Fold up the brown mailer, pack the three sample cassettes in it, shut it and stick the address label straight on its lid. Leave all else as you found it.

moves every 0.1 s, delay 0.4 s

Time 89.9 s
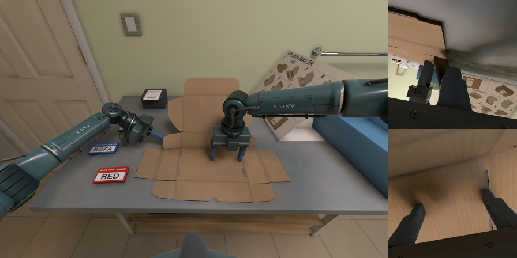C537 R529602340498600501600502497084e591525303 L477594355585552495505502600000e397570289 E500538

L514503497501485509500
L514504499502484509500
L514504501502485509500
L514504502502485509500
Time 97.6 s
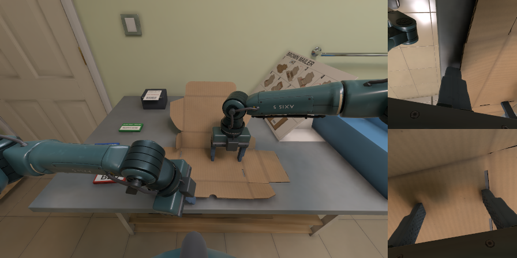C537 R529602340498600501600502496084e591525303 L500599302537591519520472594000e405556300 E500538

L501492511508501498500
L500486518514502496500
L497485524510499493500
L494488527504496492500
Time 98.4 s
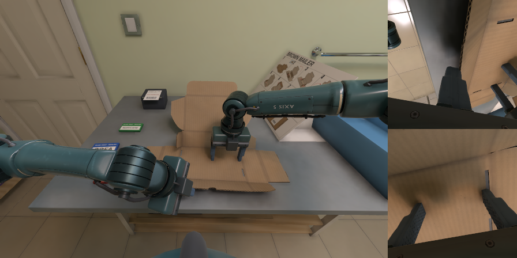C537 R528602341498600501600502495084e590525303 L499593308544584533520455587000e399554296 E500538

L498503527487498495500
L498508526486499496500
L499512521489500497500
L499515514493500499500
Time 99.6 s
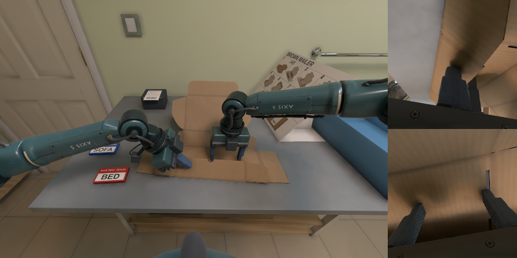C537 R528603341498600502600502495084e590525303 L497595328558581511503484599000e397558294 E500538

hold
hold
hold
hold
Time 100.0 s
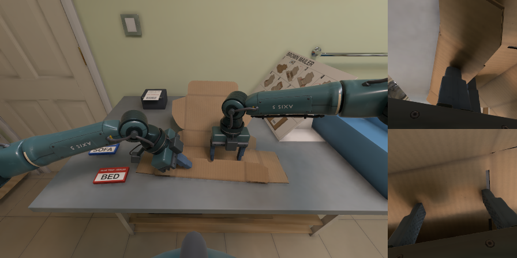C537 R528603341498600502600502495084e590525303 L497595328558581511503484599000e397558293 E500538

hold
hold
hold
hold
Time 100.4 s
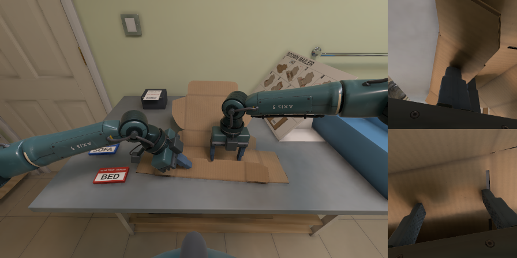C537 R528602341498600502600502495084e590525303 L497595328558581512503484599000e397558293 E500538

hold
hold
hold
hold
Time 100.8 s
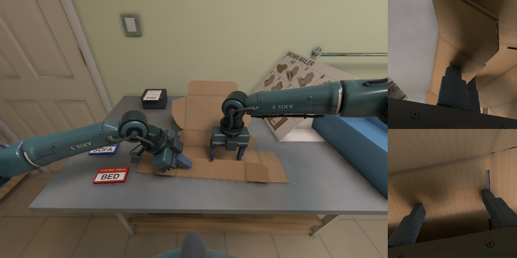C537 R528602341498600502600502495084e590525303 L497595328558581512503484599000e397558293 E500538

hold
hold
L494499496497502505500e500491503
L489487492496504507500e499483504
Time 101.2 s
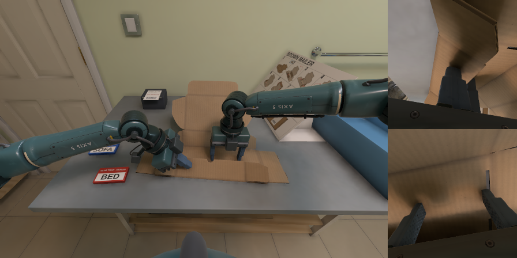C537 R528602341498600502600502495084e590525303 L497595328558581512503484599000e397558293 E500538

L484487486495502508500
L481493479494500509500
L479504476493500509500
L476512477492500508500
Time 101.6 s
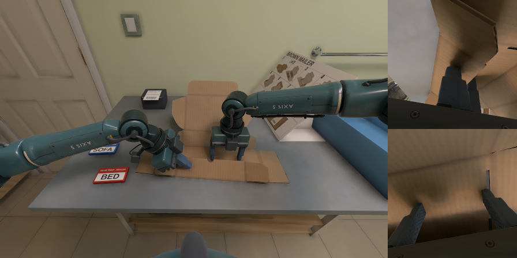C537 R528602340498600502600502495084e590525303 L496593326555583509506486599000e396554294 E500538

L473514482495499509500
L470513490500499509500
L475509506500500505500
L484504521498500501500
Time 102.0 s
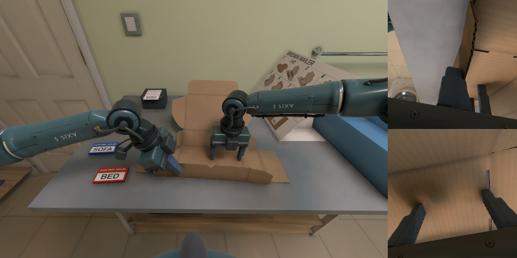C538 R528602340498600501600502495084e590525303 L487592317545590500508496600000e392551291 E500538

L492501528498500499500
L496501529498500497500
L505500528498501496500
L513498527499500496500
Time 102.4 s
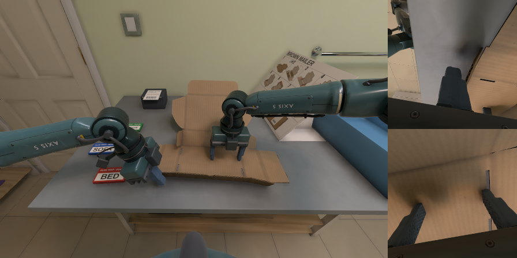C537 R528602341498600502600502495084e591525303 L477595315537593499508498600000e388550287 E500538

L520499522
L525500516
L528502508
L529503501e519498514
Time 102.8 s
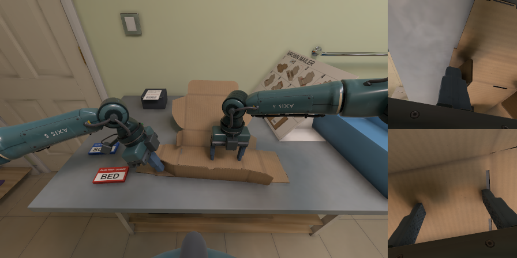C538 R528602340498600501600502495084e591525303 L477595327541591496509501600000e392552291 E500538

L527503493499501499500
L523504488
L517504484499501500500
L511503484
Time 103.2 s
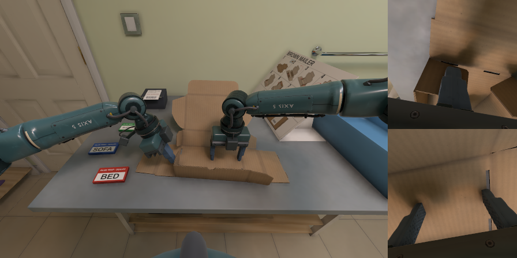C538 R528602340498600501600502495084e591525303 L488595332542591496508501600000e401552298 E500538

L505502490
L500501499
L494500509500499500500
L487499516
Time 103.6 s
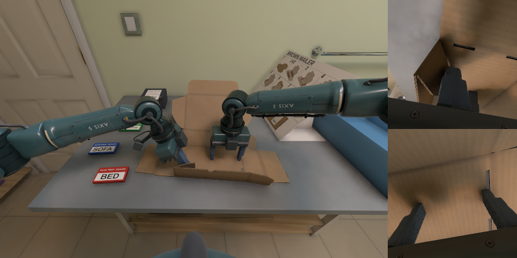C538 R528602340498600501600502495084e591525303 L497595326542591494510502600000e405552300 E500538

L484498518501500500500
L483498516501500500500
L480499511
L477499506
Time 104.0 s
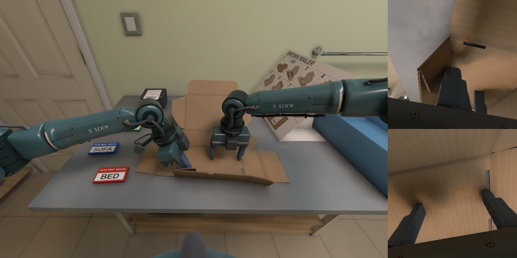C538 R528602340498600501600502495084e590525303 L496595327542591495509501600000e404552299 E500538

L476499500500500499500
L478500496500500498500
L487501498
L496501500
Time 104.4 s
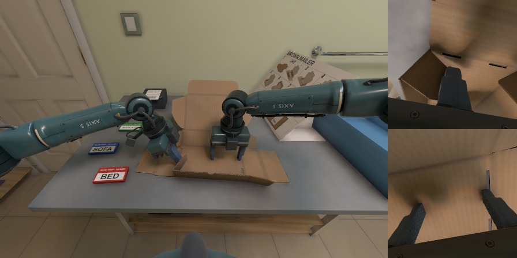C538 R528602340498600501600502495084e591525303 L487594332542591496509500600000e399551296 E500538

hold
hold
hold
L498493508500500505540
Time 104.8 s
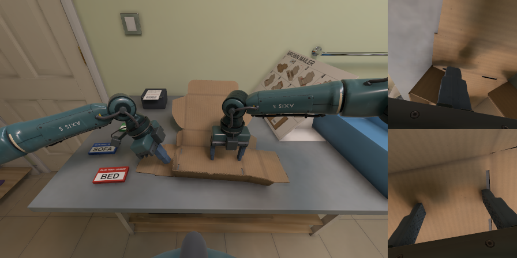C537 R528602340498600501600502495084e591525303 L480594331544590497509500600000e393552292 E500538

L496485514500500511540
L497483515501500513540
L498483515501500513540
L501484515500500513540
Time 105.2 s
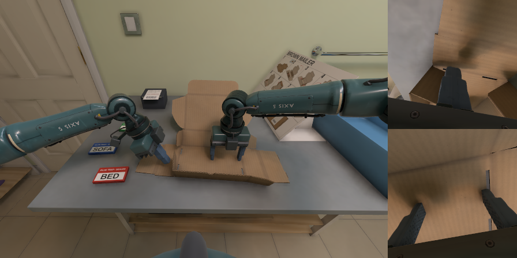C537 R528602340498600501600502495084e591525303 L479594331543590496508500600000e394550293 E500538

L504484514499500513540
L507485513499500513540
L509486513498500512540
L510488512498500511540
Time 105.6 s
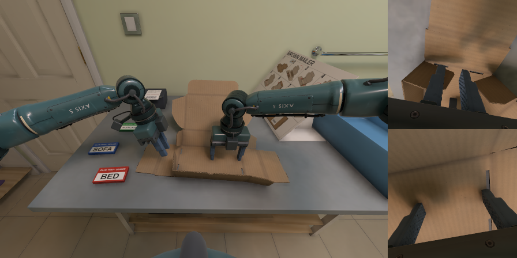C537 R528602340498600501600502495084e591525303 L478585338525597497508501600031e404542300 E500538

L511493510498500509540
L512501508498500505537
L513508506498500502500
L509514504498501501500
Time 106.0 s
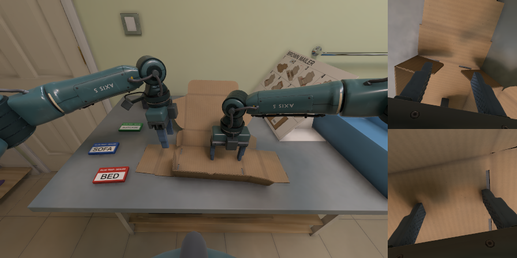C538 R528602340498600501600502495084e590525303 L481578343506600495508505600067e417535307 E500538

L504517502
L501513496
L500506490
L500504488
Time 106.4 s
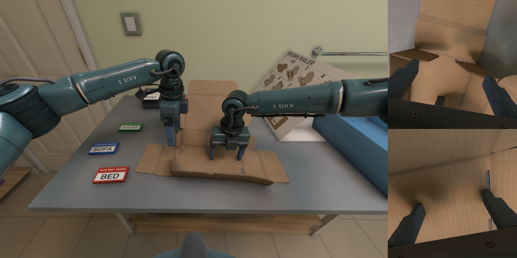C538 R528602340498600501600502495084e590525303 L486579346499600491508509599103e426535309 E500538

L500505489500500500500
L500509493503500499500
L501514497507500499500
L503518499
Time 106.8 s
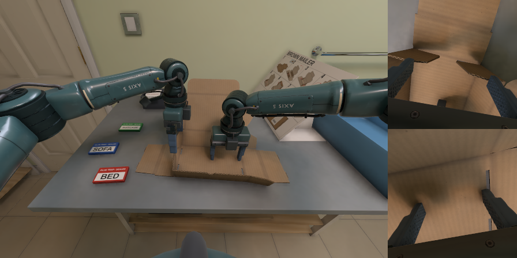C537 R528602340498600501600502495084e591525303 L487583343499600492508508599108e424537309 E500538

L503520500500500500500
L502521499
hold
hold
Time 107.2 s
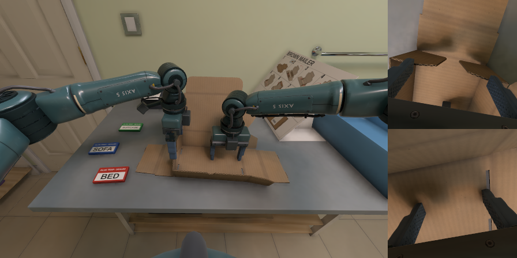C537 R528602341498600502600502495084e591525303 L487585341500600501508499600108e421537308 E500538

L499521499
R503512497498499498460
R508496497498501499460e505493496
R514478496498503501460e514484489
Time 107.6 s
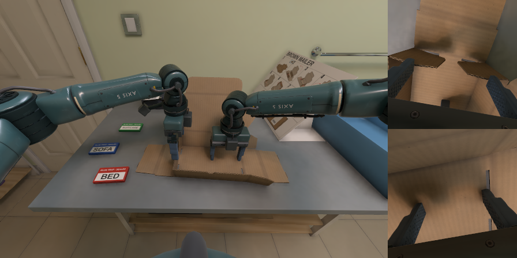C537 R528602341498600502600502496084e590525303 L488585341501600501508499600107e421537309 E500538

R517468496500503507460e529488481
R520472492500502513460e541497473
R523482492500502515460
R524488494500502516460
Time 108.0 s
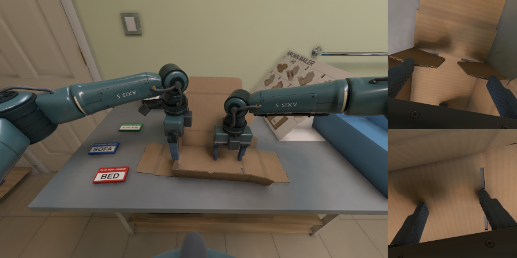C537 R531598339498600501600502493065e593522300 L488585341501600501508499600107e421537308 E500538

R525495497498504516462
R526502500497507515500
R526506503497508514500
R527508505497509514500
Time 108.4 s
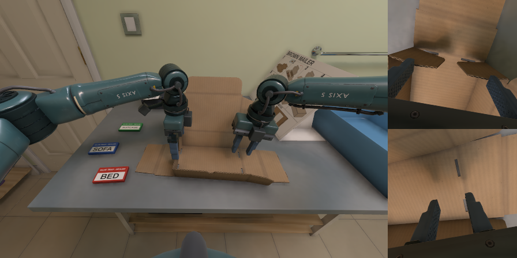C537 R541587336476597503596524490029e612523287 L488585341501600501508499600107e421537308 E500538

R525508508497509513500
R523507511497510512500
R518507518498512510500
R513507525499513507500
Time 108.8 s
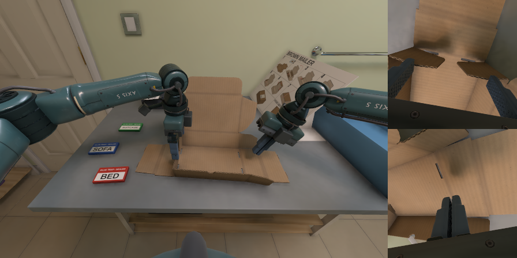C537 R554589336455589503587545477000e623532275 L488585341501600501508499600107e421537308 E500538

R508507532499515504500e496501507
R505506536500516503500e493499512
R503506537500517503500e492500513
R499508534500515503500
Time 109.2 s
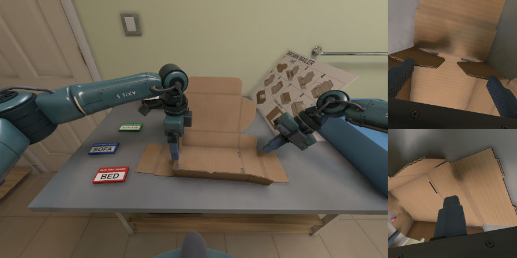C537 R562592343443581510573556462000e626536271 L488585341501600501508499600107e421537308 E500538

R488508525500510503500
R478507512501504503500
R477506492502499501500
R483506476502496499500
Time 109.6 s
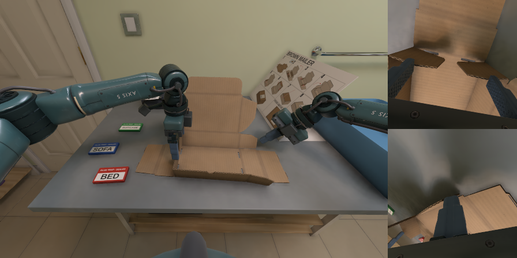C537 R564594358443578524559560446000e622537277 L488585341501600501508498600107e421537308 E500538

R489502473503491497500
R490499475504486495500
R487498479504484495500
R484498482504483496500
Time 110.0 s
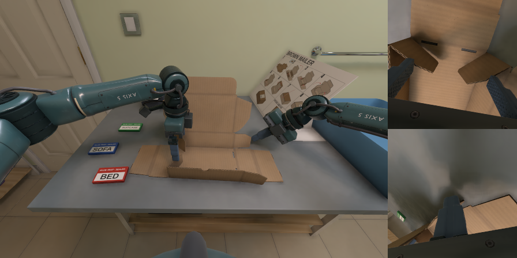C537 R558595357442576528556563446000e622537277 L489586341501600502509498600108e420538308 E500538

R482499486505483496500e496496506
R481500488506484496500e496495506
R480501492508487494500
R481502496510491492500
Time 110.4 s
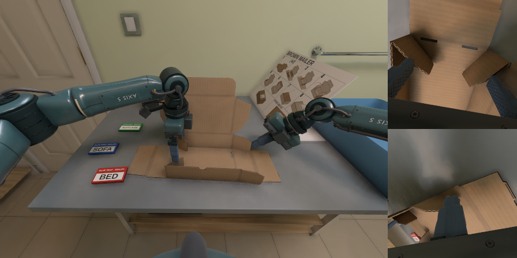C538 R553593348442578521570562464000e624536274 L489586340501600501509499600108e421538308 E500538

R480503499511495490500
R478504503511498488500
R476505508510501489500
R476506514509504491500
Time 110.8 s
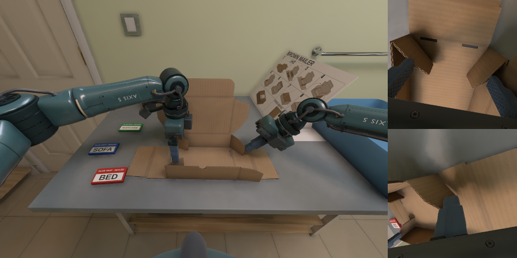C538 R545593344445581520580558486000e622534276 L488587341500600501507499600108e421538308 E500538

R481507518507504494500
R487506518504502497500e482495517
R494505512502501499500
R500502503
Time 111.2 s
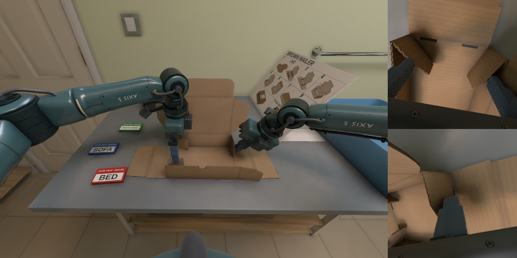C538 R535595347459585533589546493000e615530285 L488587341500600501507499600108e421538308 E500538

R510498490497499502500
R519494481493497505500
R525493482491495508500
R527495489490493509500
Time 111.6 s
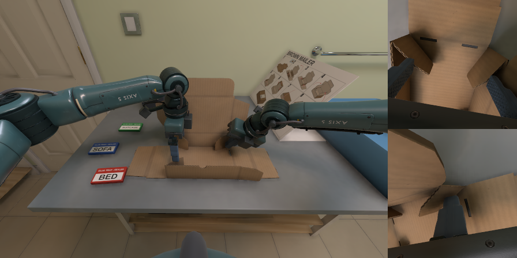C538 R532596351462585537590544493000e611528289 L488587341500600501507499600108e421538308 E500538

R529497498489493508500
R528497505489493506500
R517498505493495503500
hold
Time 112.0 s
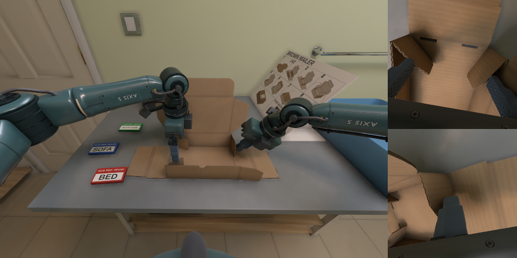C538 R542593344451584524585552493000e620532279 L488587341500600501507499600108e421538308 E500538

hold
hold
R500501501
hold
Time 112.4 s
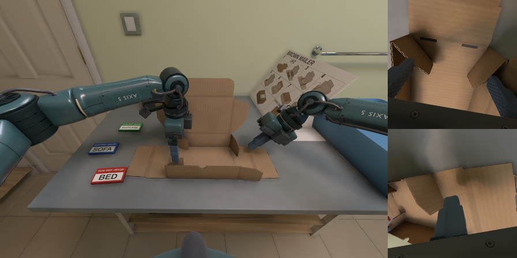C538 R551592345445583512583556494000e622534278 L488587341500600501507499600108e421538308 E500538

R500502501
R500502502
hold
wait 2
R509502480499500497500
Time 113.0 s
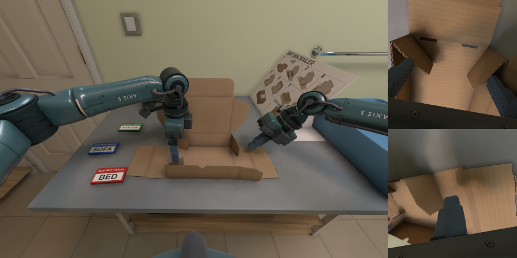C538 R551592346445583512583556493000e621534278 L488587341500600501507499600108e421538308 E500538

R519503459497500493500
R522502453497499492500e519497465
R520503453497499493500e517500464
R514504453498500493500e515504464
R507504452500500493500e512506465
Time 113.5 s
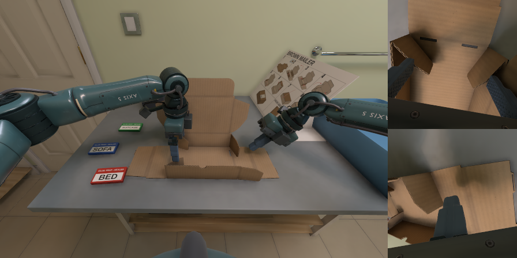C538 R553593339448585511585553493000e626534271 L488587341500600501508499600108e421538308 E500538

R498504454501500493500
R489505459501501494500
R475504476501501496500
R466503495
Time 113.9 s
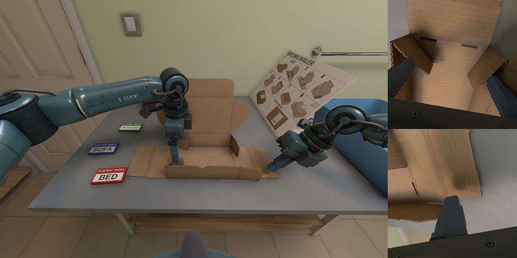C538 R561594318458590509590543492000e632536255 L488587341500600501508499600108e421538308 E500538

R477502511498499502500
R496501521495498504500
R504499527494498504500e494494515
R503498529495498503500
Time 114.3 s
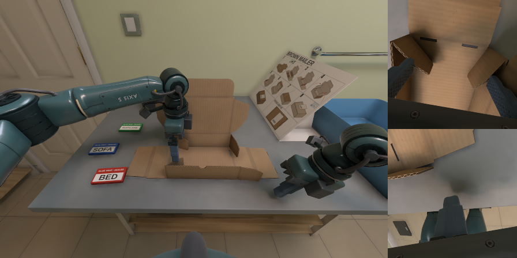C537 R553596304465593512593536492000e632535257 L488587341500600501508499600108e421538308 E500538

R498496528498498502500
R493494527499499502500
R486495524498499501500
R479497520498499500500
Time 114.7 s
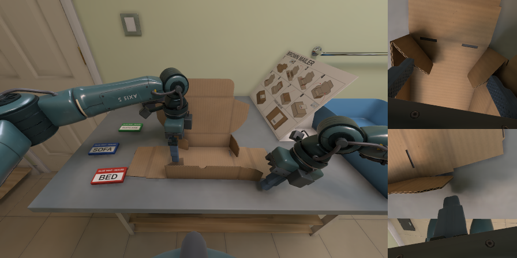C538 R550595313460592505591540492000e629533265 L488587341500600501508499600108e421538308 E500538

R474499513497499500500
R472501507496498500500e481493525
R472504499496498500500
R474506492496499500500
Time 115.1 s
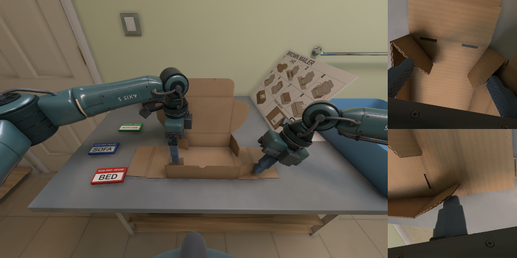C538 R546593324458591501591542492000e623531276 L488587341500600501508499600108e421538308 E500538

R480508486496499500500
R485507485
R492505490499499499500
R499503497
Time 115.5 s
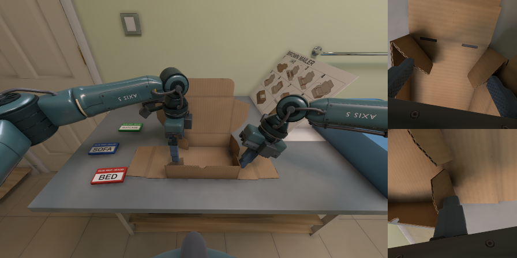C538 R534594325458591494591541492000e615529285 L488587341500600501508499600108e421538308 E500538

R511499507500500500500
R523495515503501501500
R530493515505502501500
R532495508505502500500
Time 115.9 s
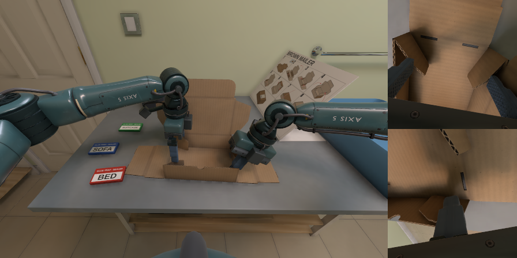C538 R529595321459591492591540492000e613529287 L488587340500600501510499600109e421538308 E500538

R532496497504502497500
R529497490504502495500e516497475
R518499493
hold
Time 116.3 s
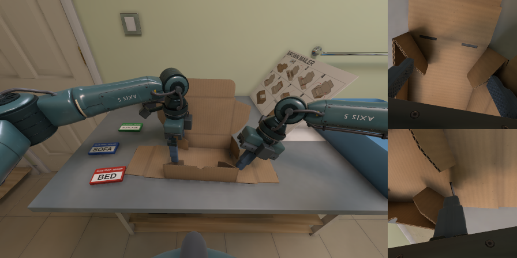C538 R539593326458591498591542492000e620531279 L488587340500600502509498600108e421538308 E500538

hold
R499501501500500499500
hold
hold
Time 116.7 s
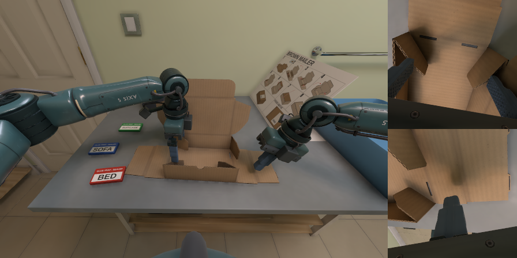C537 R549592323462592503592538492000e625530272 L488587340500600502509498600108e421538308 E500538

R499512504499500493500
R498523506499499487500
R498523505499499490500
R499519502499500496500
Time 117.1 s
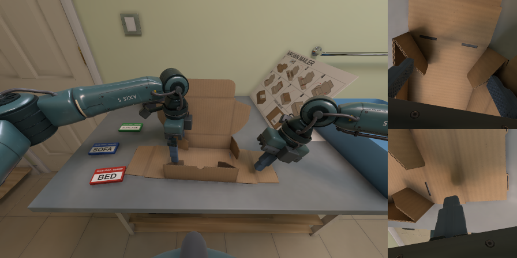C538 R549592323463593503593537492000e625530272 L488587340500600502509498600108e421538308 E500538

R500516501
R500515501
R500514501 L496509499497498500500
L493507499498497500500
